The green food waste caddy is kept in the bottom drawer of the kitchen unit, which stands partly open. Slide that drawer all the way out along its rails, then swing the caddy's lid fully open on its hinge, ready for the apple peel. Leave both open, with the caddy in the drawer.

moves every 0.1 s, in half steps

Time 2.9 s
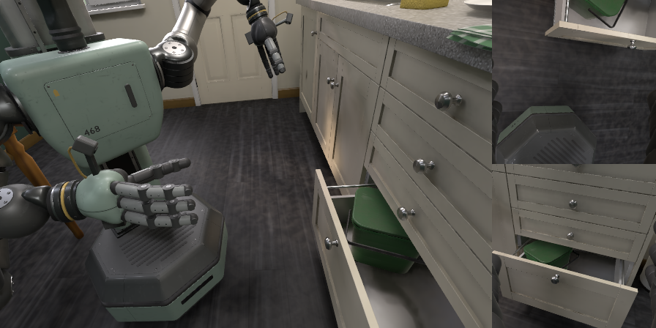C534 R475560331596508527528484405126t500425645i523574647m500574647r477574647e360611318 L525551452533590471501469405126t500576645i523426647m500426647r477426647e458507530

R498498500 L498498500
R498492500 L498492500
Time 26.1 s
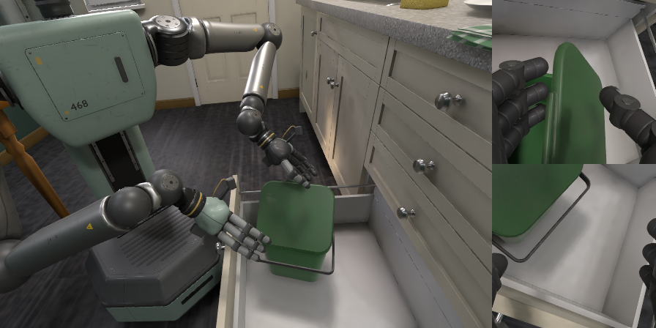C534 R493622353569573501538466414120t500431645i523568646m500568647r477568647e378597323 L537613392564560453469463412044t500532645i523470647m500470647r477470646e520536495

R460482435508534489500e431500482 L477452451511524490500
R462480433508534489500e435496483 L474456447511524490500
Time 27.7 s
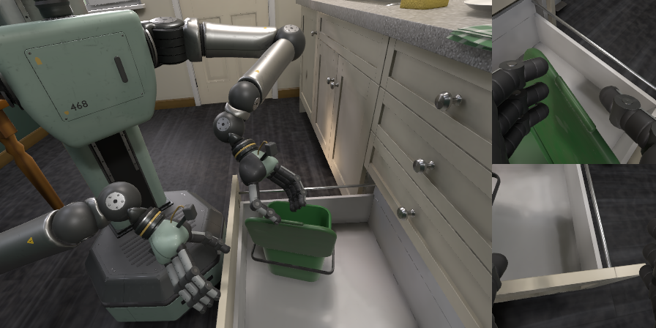C534 R479614326572564475490474404120t500431645i523568646m500568647r477568647e353593316 L518599351549559436421500439044t500532645i523470647m500470647r477470647e533535457

hold
hold
hold
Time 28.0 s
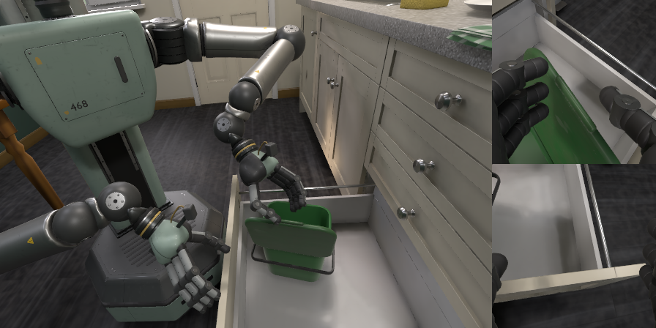C534 R479614326572564475490474404120t500431645i523568646m500568647r477568647e353593316 L518599351549559436421500439044t500532645i523470647m500470647r477470647e533535457

L501482508t500501500i500499500m500498500r500498500
L507468517t500505500i500495500m500495500r500495500
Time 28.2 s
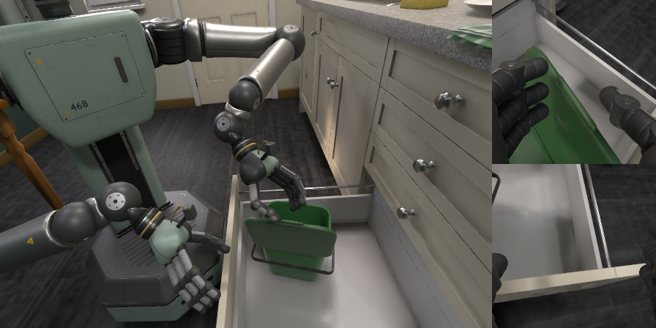C534 R479615326572564475490474404120t500431645i523568646m500568647r477568647e353593316 L518598351549559436421500439044t500532645i523470647m500470647r477470647e533535457

L522460537505500503500t500508500i500492500m500492500r500492500
L537456559511500508500t500511500i500489500m500489500r500489500
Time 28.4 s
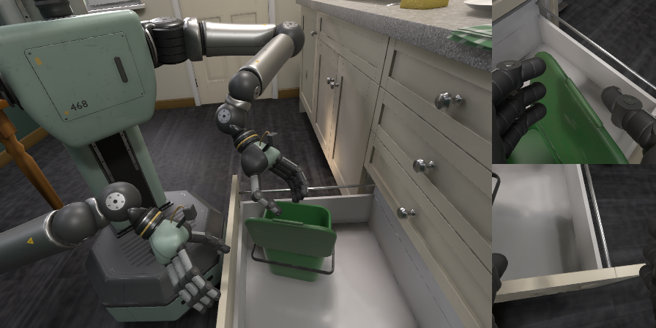C534 R479615326572564475490474404120t500431645i523568646m500568647r477568647e353593316 L520594355549560437421500439051t500535645i523466647m500466647r477466647e533532462

L549460574514500512500t500511500i500490500m500490500r500490500
L552468575516500512500
